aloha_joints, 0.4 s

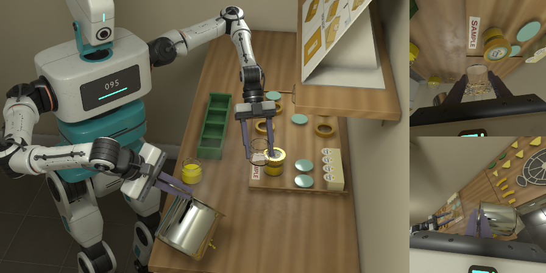R joints 97 30 -72 62 114 -75 -152, 630 -69 300, 21 68 -70, 19 -73 -66, 6. L joints 33 96 -42 124 87 -35 3, 476 327 122, 61 -35 -71, 49 87 0, 65. Torso joints 370. Base. Camera 1497 -656 1290, -63 47 -61, 61 80 -1
[0.572, 1.669, -0.725, 2.169, 1.523, -0.619, 0.045, 0.50, 1.687, 0.516, -1.258, 1.077, 1.985, -1.316, -2.660, 0.05, 0.370, 0.000, 0.000, 0.000]

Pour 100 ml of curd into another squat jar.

[0.660, 1.230, -0.684, 2.122, 1.210, -0.934, 0.188, 0.44, 1.689, 0.521, -1.255, 1.083, 1.989, -1.316, -2.659, 0.00, 0.371, 0.000, 0.000, 0.000]
